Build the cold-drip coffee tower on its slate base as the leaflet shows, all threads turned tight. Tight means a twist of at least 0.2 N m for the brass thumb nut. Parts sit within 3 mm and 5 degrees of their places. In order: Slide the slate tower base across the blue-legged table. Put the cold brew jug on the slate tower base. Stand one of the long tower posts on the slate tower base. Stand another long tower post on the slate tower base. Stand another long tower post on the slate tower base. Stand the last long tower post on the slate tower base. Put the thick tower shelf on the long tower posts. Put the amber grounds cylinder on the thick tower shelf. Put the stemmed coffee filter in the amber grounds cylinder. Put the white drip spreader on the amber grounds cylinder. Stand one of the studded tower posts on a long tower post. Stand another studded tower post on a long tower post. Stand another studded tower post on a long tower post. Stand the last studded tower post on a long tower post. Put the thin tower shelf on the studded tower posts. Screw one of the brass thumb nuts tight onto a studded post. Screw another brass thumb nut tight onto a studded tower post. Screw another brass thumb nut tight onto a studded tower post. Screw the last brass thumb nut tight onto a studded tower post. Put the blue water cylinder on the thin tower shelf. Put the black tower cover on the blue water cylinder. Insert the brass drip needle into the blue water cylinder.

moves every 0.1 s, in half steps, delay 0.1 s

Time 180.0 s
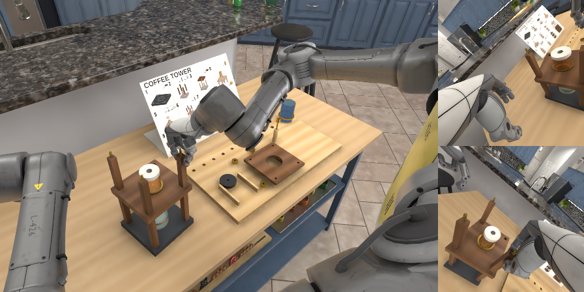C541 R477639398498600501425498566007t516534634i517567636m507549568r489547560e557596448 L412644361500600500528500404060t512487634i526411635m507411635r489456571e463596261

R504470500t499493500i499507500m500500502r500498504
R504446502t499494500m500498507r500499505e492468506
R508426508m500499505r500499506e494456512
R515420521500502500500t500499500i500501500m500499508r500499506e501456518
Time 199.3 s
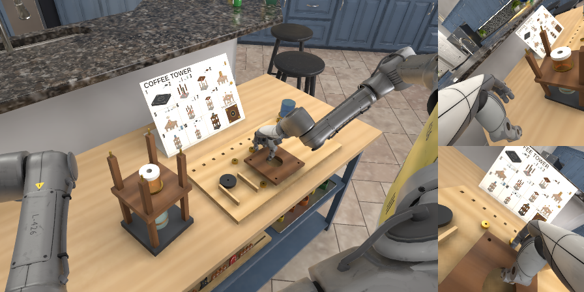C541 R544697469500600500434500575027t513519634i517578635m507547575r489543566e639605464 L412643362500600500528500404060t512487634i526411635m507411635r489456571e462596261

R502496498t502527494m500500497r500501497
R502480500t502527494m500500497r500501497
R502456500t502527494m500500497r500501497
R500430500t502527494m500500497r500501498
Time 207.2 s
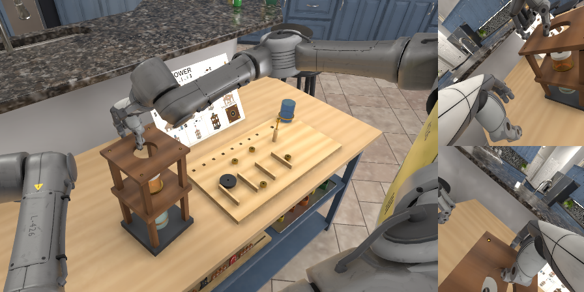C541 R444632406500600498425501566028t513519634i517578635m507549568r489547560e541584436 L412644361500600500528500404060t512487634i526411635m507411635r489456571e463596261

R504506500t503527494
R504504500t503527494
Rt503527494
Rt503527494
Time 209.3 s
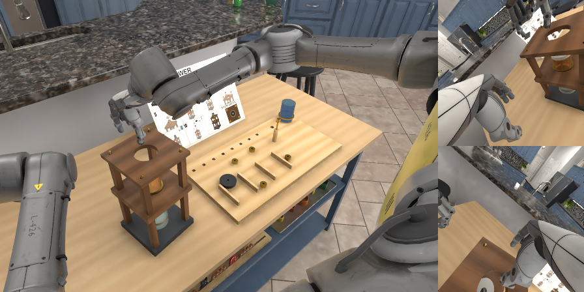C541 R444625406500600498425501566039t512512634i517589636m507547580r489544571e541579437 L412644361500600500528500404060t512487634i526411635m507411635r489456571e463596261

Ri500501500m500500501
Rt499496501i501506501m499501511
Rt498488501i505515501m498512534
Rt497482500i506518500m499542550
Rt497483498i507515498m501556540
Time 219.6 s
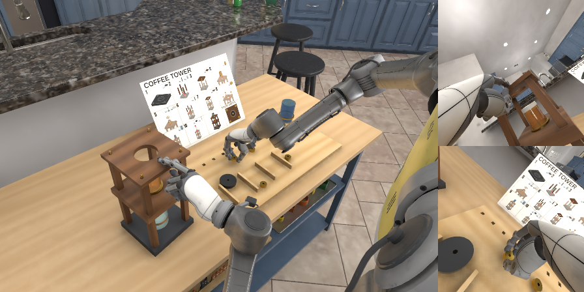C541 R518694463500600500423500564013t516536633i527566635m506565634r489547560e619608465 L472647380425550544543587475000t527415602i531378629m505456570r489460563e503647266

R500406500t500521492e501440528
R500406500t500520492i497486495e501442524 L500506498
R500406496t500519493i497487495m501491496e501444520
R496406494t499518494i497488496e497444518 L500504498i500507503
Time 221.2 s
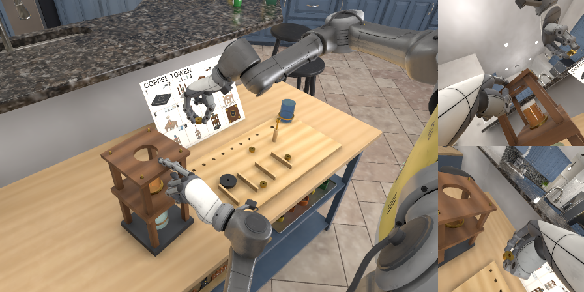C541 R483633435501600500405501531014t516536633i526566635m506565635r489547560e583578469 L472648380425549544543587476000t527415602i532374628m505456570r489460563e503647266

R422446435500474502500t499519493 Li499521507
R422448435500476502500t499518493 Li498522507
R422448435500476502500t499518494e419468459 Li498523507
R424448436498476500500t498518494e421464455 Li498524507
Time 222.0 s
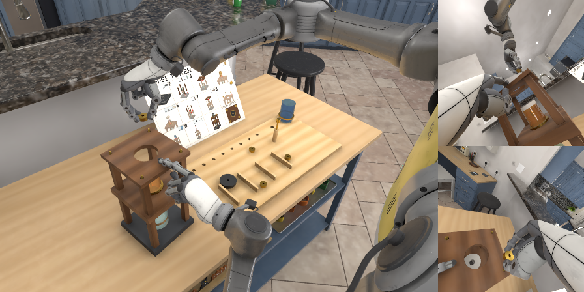C541 R449612408501600500400501495014t516536633i526566635m506565635r489547560e551564450 L472648380425549544542587476000t527415602i532376629m505456570r489460563e503647266

R430476442500476502500t498518494 L500508498i497527507
R440502450500480502500t498518494
R459538469500488502500t498517494 L500508500i497528507
R480560485t498517494 Li497528507
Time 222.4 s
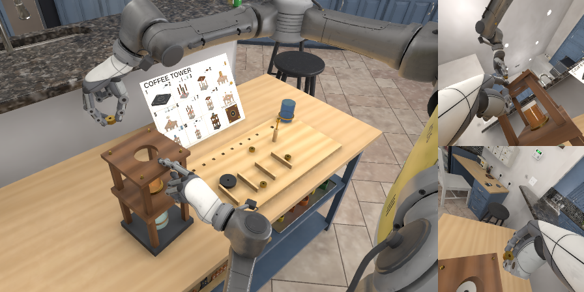C541 R435609396501600500402501478014t516535633i526566635m506565635r489547560e539563438 L472648380425549544542587476000t527415602i532377629m505456570r489460563e503648266

R496560498t498517494i497489496 L502508500i496529507
R502544502t498517494 L502506500i496529507
R502522502t498518494i498488496 Li496530507
Rt498518494 Li496530507
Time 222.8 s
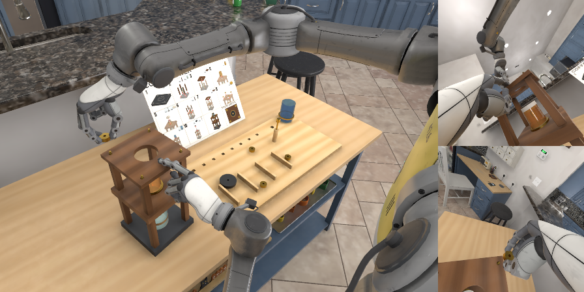C541 R433620395501600500403501477014t516535633i526566635m506565635r489547560e539570437 L472647380425549544542587476000t527415602i531379630m505456570r489460563e503648266

Rt498518494 Li497531507
Rt498518494 L500508498
Rt498517494
Rt497517494 Li496530506
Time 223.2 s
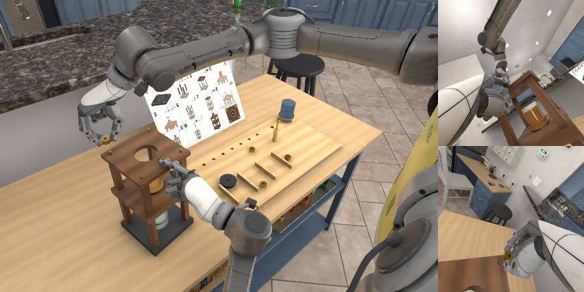C541 R433620395500600500403500477013t516536633i527566635m506565635r489547560e539570437 L472647380425548545542587476000t527415602i532381631m505456570r489460563e503648266

Rt497517494i497489496 L500510500
R502500502t497516494 L500508498
R504500502t497516494
Rt497517494 L500510498
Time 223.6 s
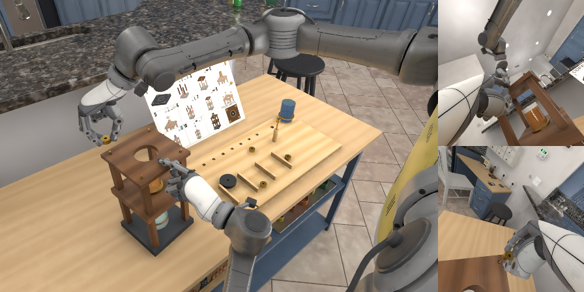C541 R433620396500600500403500477014t516535633i526566635m506565635r489547560e539570437 L472646380425549545542587476000t527415602i531382632m505456570r489460563e503648266

Rt498518494i497488496
Rt498518494 L500508498
Rt497518494
Rt497518494
Rt497518494 Li497527504
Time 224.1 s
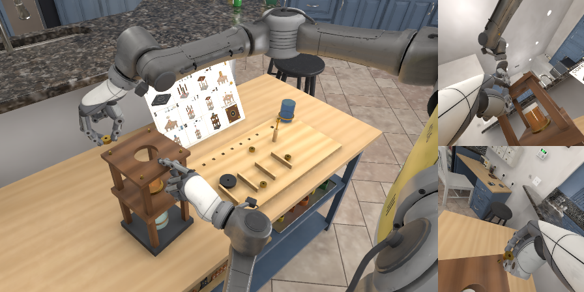C541 R433620396500600500403500477014t516535633i526566635m506565635r489547560e539570437 L472646380425549544542587476000t527415602i531383632m505456570r489460563e503648266

Rt497518494 L502508500i497526504
Rt497518494
Rt497518494 Li497524504
Rt497518494 L500508498
Rt497518494 Li497523504
R504506498t497518494 Li497522504
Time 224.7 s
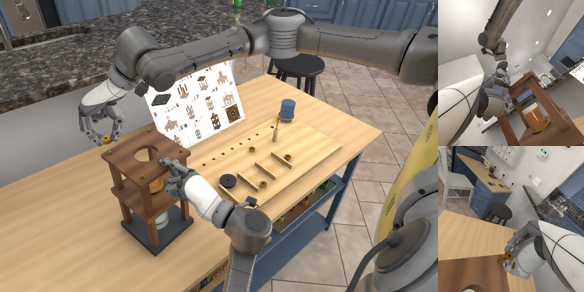C541 R433621396500600500403500477014t516535633i526566635m506565635r489547560e539570437 L472645380425549544542587476000t527415602i531385632m505456570r489460563e503648266

R506518496t497518494
R506528496t497518494 L500506498i497521504
R504528496t497518494 Li497520504
R502520498t497517494i497488495e500506496
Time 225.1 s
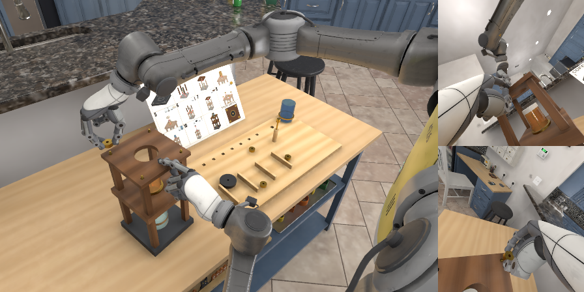C541 R434625395500600500403500477014t516535633i526566635m506565635r489547560e539573437 L472645380425549544543587476000t527415602i530385632m505456570r489460563e503648266

Rt497517494 Li498519504
Rt496517494 L502508498i498518504
Rt497520493i498487495
Rt497522492i498486495m500492496 Li498517504
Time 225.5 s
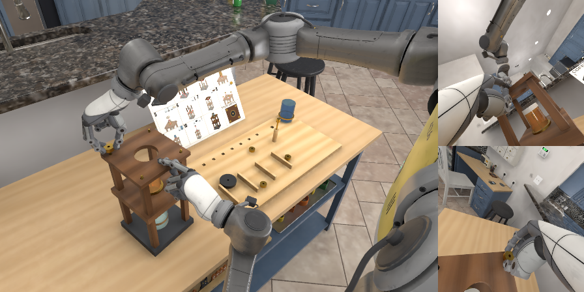C541 R434627395500600500403500477014t516535633i525566635m506565635r489547560e539573437 L472645380425549544543587476000t527415602i531385632m505456570r489460563e503647266

R502500500t497522492m500491496 Li498516504
R504504500t497522492
R504506498t497521492 Li498516504
R502508498t497521492m501492497 Li498515504
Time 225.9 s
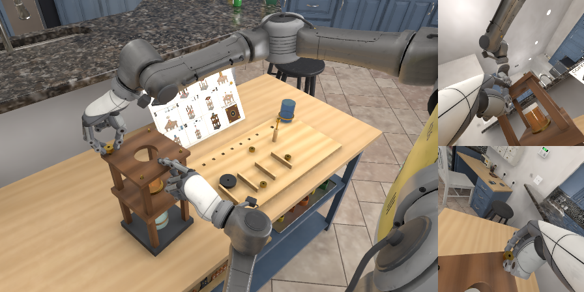C541 R434627395500600500403500477013t516535633i526566635m506564634r489547560e540573437 L472646380425549544543587475000t527415602i531384632m505456570r489460563e503647266

R502506500t497520492
Rt496520493
Rt496520493m500493497 Li498514504
Rt496519493i497487495
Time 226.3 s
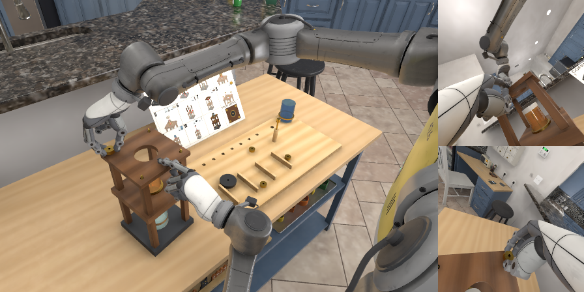C541 R434628395500600500403500477014t516535633i527566634m507565634r489547560e540574437 L472646380425549544543587475000t527415602i531383632m505456570r489460563e503647266

Rt496519494i497488496m500494498 L500508498i498514503
Rt496518494 Li498514503
Rt496518494 Li498514503
R502500498500522500500t496517494i497489496m500495498 L502506500i498514504
R502500498500558500500t496516494
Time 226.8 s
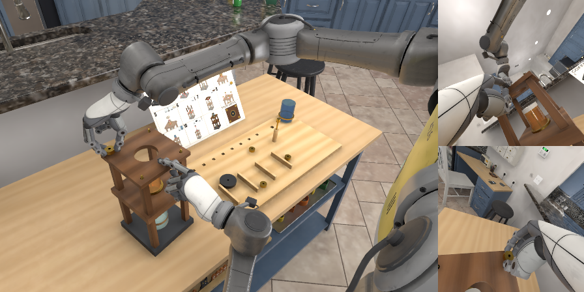C541 R434628395500600500402500479014t516535633i527566635m507565635r489547560e540574437 L472646380425549544543587475000t527415602i531382631m505456570r489460563e503647266

R502500496500584500500t496516494 Li498514504
R502498494500594500500t496517494 L500506498
R502498494502596500500t497519493i497488495m500494497 L500508498i499514504
R502500494502596500500t497521492i497487495m500493497e456504423
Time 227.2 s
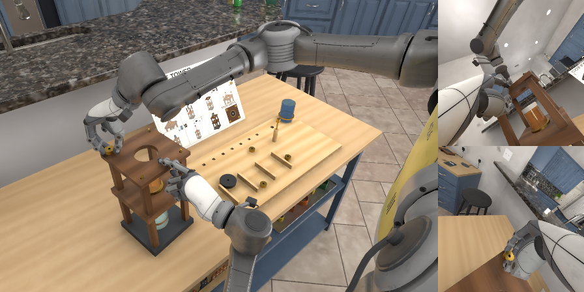C541 R434628394500600499407501538014t516535633i526566635m507565635r489547560e535578428 L472646380425549544543587475000t527415602i531381631m505456570r489460563e503647266

R504500496502596500500t498511497i498494498m500496499
R504500496502598500500t500499500i500500501m500500501
R504500496502576498500i500501500m500501500
R502502496502538498500t500499500m500501500
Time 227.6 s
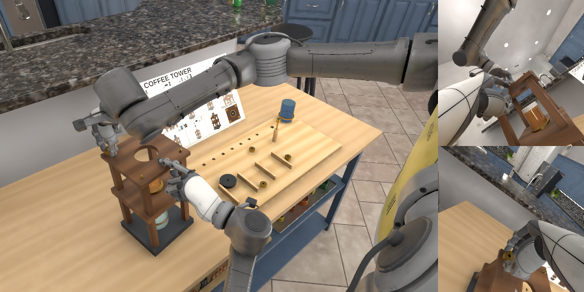C541 R434628394499600499452501588016t516533633i527567635m507565635r489547560e527579411 L472646380425549544543587476000t527415602i531381631m505456570r489460563e503647266

R502502500502486500500i500500499m500501500 L500508500
R504498502502432500500t500499500i500501500m500501500e528494573
R506498504500398500500t499496500i500504500m500505500
R506496504500386500500t499495500i500504500 L502506502i498516504
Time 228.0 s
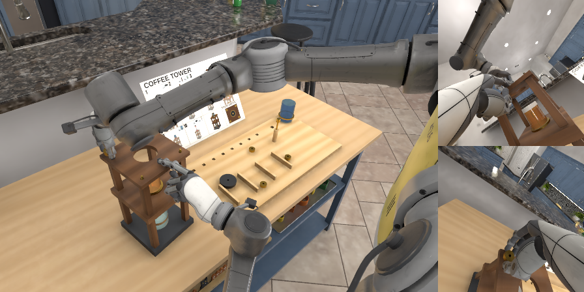C541 R434629394500600500434500575020t516532633i527569635m507567635r489547560e531578422 L472647380425549544543587476000t527415602i532380631m505456570r489460563e503647266

R502494502498384500500t501515496i498493498m499492497r500497510e543488583
R500494502498384500500t504534488i496483495m499482493r500497507
R498494502496410502500t506544479i496477492m499477490r500499502 Li498516505
R500496502496454504500t505539480 Li498517505
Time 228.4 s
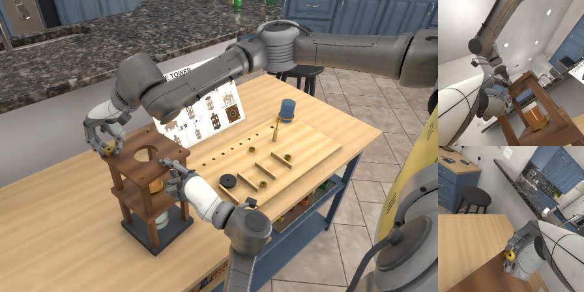C541 R434629394501600502400501503013t517537632i526568634m506566634r489544567e539575435 L472647380425549544543587476000t527415602i531380630m505456570r489460563e503647266

R502498500t504538480r500500497
Rt504537481r500501497
R502498498498524500500t503532484i495482493m498482491
R502496500500570498500t503528488i496485495m498485493r500501497e483506471 Li498518505
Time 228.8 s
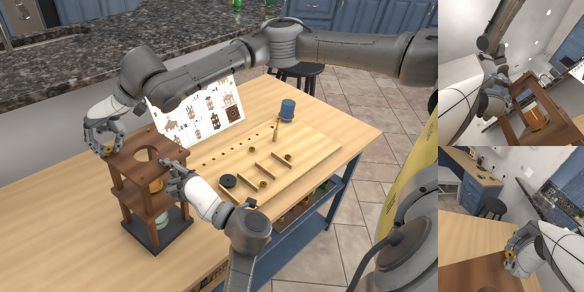C541 R434629394500600500400500493013t517538633i527567635m508566634r489545563e539576436 L472647380425549544543587476000t527415602i531380631m505456570r489460563e503647266

R502496498500602500500t502524490i497487496m498487494r500501498
R502496496502614500500t502521492i497488496m498488495e454508423
R502498496502616500500t501511496i498494498m500494497 Li499518505
R502498496502616500500t500501500i499500500m501500500r500499501
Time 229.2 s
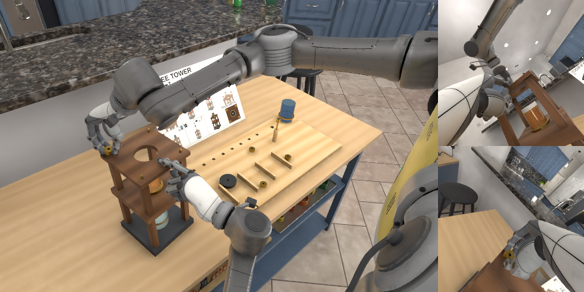C541 R434628394500600499420501560014t516537633i526568635m507566634r489546561e531578422 L472646380425549544543587476000t527415602i531381631m505456570r489460563e503647266

R504498496504592500500t500500499i500501500e457500393
R504500496504546498500t500500499m501500500 Li498518505
R502500500502488500500i500500499m500501500 Li498519505
R504498504502432500500t500499500i500501500
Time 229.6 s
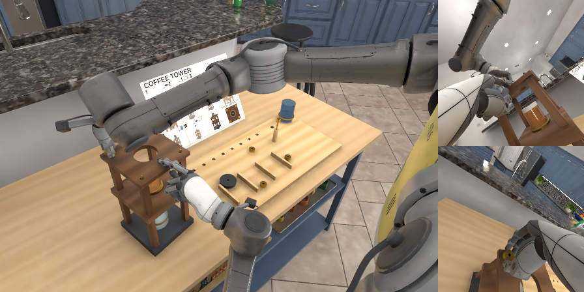C541 R434629393500600499459501591018t516535632i526570635m508568635r489545562e527578411 L471646380425549544543587476000t527415602i532381631m505456570r489460563e503647266

R506496506500398500500t499496501i500504500m500505500r500500501e543494603 Li497519505
R504496506500386500500t499493501i500506500m500506500r500499505
R502496502498384500500t501512497i498493498m499492497r500498508
R500496500498384500500t503531489i497482496m498481494r500499504e540486565
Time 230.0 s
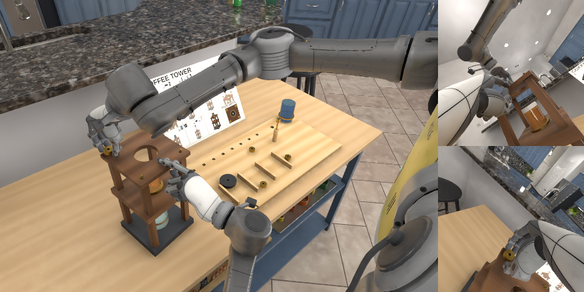C541 R434629394501600501409500542027t515530633i526575635m508573635r489544565e536577430 L472646380425549544543587476000t527415602i531381631m505456570r489460563e503647266

R500496502498410502500t505542480i497476492m498476490r500501498
R500498502496454504500t504537481r500500497
Rt504537480i497479492m499480490r500500497 Li498520505
Rt504537480r500501497
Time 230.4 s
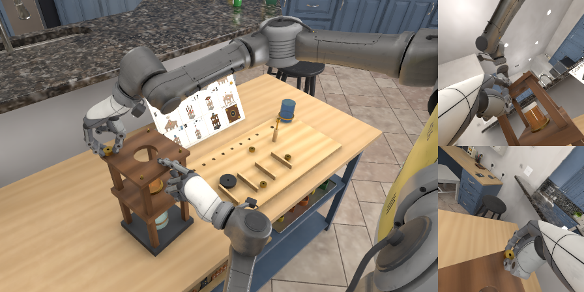C541 R434629394500600500400500491012t517538632i526568634m506566634r489544565e539575436 L472646380425549544543587476000t527415602i531381631m505456570r489460563e503647266

R502498500500526500500t504536481m500481491r500501497
R502496500500570498500t503533484i496480493m502484492r500501497e483508471 Li499520505
R502496498500602500500t502529486i496482494m502485493r500501498
R502496496502614500500t502527488i497484494m501487494e454508423
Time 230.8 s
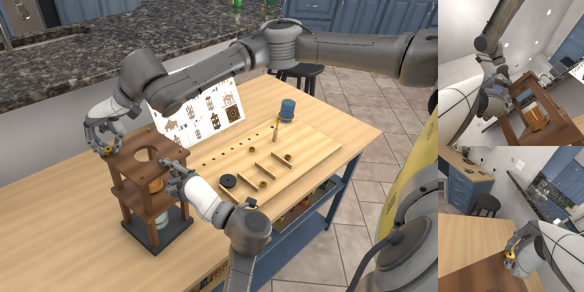C541 R434629395501600499403501523012t517539632i526569635m505565634r489545561e536577431 L472646380425549544543587476000t527415602i531381631m505456570r489460563e503647266

R502498496502616500500t501514495i498492497m500493497
R504498496502616500500t500501500i500500499m499500500r500499501e446502384
R504500496504590498500t500500499i500501500
R502500498504546498500t500500499m500500499
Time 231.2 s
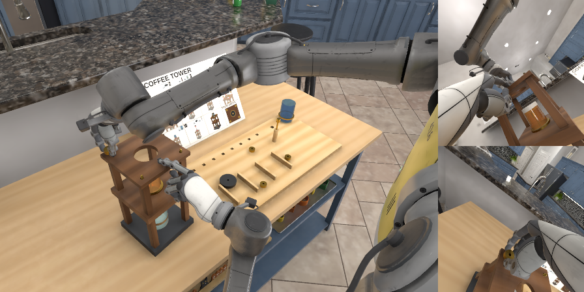C541 R434628394499600498450501587015t516537633i527570635m505566635r489545561e527578412 L472646380425549544543587476000t527415602i532381631m505456570r489460563e503647266

R502500502502490500500i500501500m500500499 Li497520505
R504498504502434500500t500501500m500501500
R506496506500398500500t499496500i500504500m500505500e541494601
R506496504500386500500t499493501i499505500m501507501r500499505
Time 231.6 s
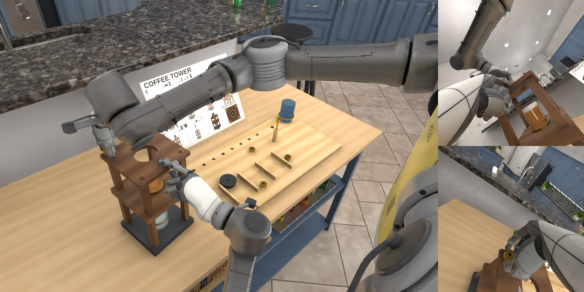C541 R434629394500600500434500575017t516536632i527571635m504567634r489545562e531578422 L472646380425549544543587476000t527415602i531381631m505456570r489460563e503647266

R502496502498384500500t499494502i499498501m503503501r500498510e547488586
R500498500498384500500t499495502m502502501 L500508498
R500496502498408502500m501501500
R500498502496454504500i500495500 Li498521505
